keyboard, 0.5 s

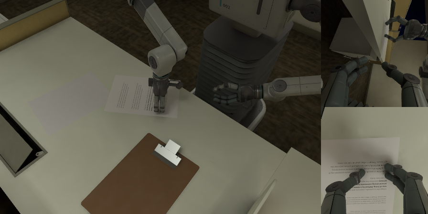R 5 816 674, -1 100 0, -10 0 -100, 44, tips 0 -30 145, 12 30 147, -12 31 147. L 245 825 735, -95 26 17, -26 -97 4, 31, tips 0 25 146, 12 -24 147, -12 -24 147. Camera 833, 1 78 63, 100 -1 0

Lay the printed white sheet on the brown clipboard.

R> d52 s16 e20 z2 thumb 0 -1 -1 middle 0 -1 0
